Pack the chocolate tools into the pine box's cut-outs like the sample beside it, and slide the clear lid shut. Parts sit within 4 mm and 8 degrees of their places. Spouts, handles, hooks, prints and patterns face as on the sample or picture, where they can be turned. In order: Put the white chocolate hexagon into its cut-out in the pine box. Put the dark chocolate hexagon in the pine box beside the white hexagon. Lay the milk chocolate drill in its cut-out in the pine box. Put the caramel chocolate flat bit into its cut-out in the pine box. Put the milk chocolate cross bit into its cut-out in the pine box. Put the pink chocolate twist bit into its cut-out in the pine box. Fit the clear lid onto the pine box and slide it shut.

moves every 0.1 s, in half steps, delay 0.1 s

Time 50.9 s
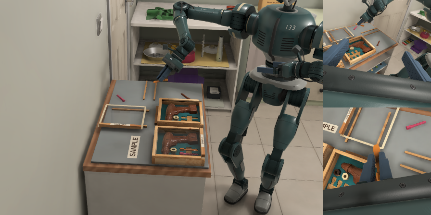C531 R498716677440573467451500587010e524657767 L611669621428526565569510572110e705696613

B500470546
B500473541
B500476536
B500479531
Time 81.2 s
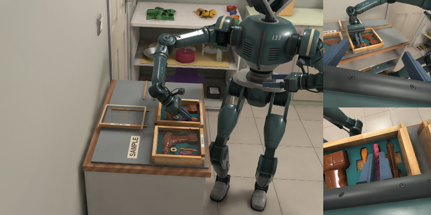C531 R538749643574567495494500400010e509683714 L615686625418526550554510584110e710713634

R500504500
hold
hold
R500502500500500500504
hold
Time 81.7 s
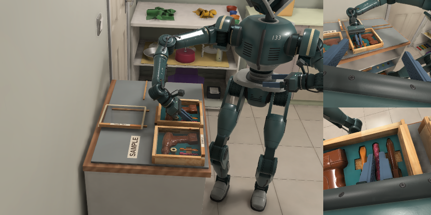C531 R538750643574567495493500400010e509684714 L615686625418526550554510584110e710713634

hold
hold
R498494500
R498478498
R491454493500506500500e495472505
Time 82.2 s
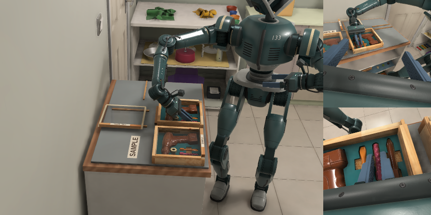C531 R538750643574567495494500400014e509683714 L615686625418526550554510584110e710713634

R478434483500514500500
R460424471500522500500
R445426461500530500500
R436432454500536498500
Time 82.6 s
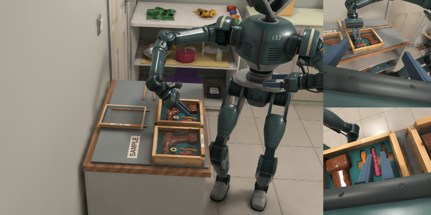C531 R531735639573567487481500402014e507676716 L615686625418526550554510584110e710713634

R433440452500540498500
R436448454500540498500
R441458461498538498500
R445466467498538500500
